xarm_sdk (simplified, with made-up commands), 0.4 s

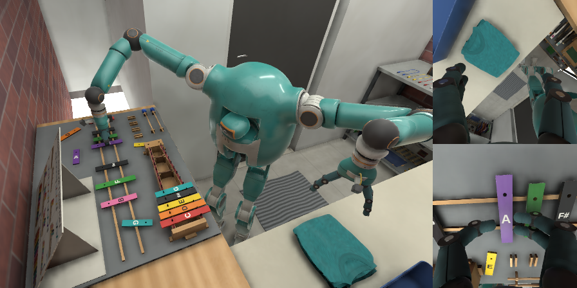R 338 -551 864, 1 0 -100, -60 -80 -1, 27, tips 0 -22 130, 12 21 131, -12 21 131. L 339 402 1081, 0 0 -100, 0 -100 0, 126, tips 0 75 145, 12 -74 147, -12 -74 147. Base. Camera 929 256 1646, -70 -31 -65, -46 89 8
right.set_servo_cartesian([338.3, -550.7, 863.6, -179.6, -0.3, -37.1])
right.set_gripper_position(180)
right.move_thumb(0.0, -22.5, 129.9)
right.move_index(11.5, 21.3, 131.0)
right.move_middle(-11.5, 21.4, 130.9)
left.set_servo_cartesian([339.3, 402.1, 1080.5, 180.0, 0.0, 0.1])
left.set_gripper_position(850)
left.move_thumb(0.0, 75.1, 145.4)
left.move_index(11.5, -74.1, 146.5)
left.move_middle(-11.5, -74.1, 146.5)
base.move(0.0, 0.0, 0.0)

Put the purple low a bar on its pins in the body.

right.set_servo_cartesian([337.5, -552.7, 844.6, -179.7, -0.1, -37.2])
right.move_thumb(0.0, -22.1, 129.9)
right.move_index(11.5, 21.4, 130.9)
right.move_middle(-11.5, 21.5, 130.8)
left.set_servo_cartesian([339.5, 402.1, 1080.3, 180.0, 0.2, 0.1])
